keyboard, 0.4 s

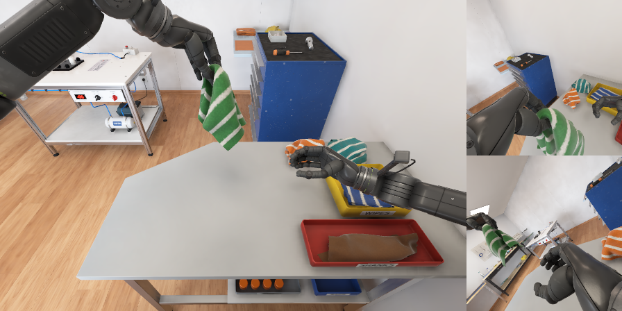R 166 378 369, -98 14 -11, -12 -9 99, 35, tips 15 22 124, 21 72 125, 4 72 126, -13 73 121, -28 74 109. L -39 183 446, 40 91 -7, -42 11 -90, 0, tips 16 -37 126, 22 -53 126, 5 -51 127, -13 -47 121, -27 -49 109. Base. Head 0 40. Camera 574, 0 68 73, 100 0 0

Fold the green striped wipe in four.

R> a6 r2 w1 e1 j2 L> a6 r8 s8 k1
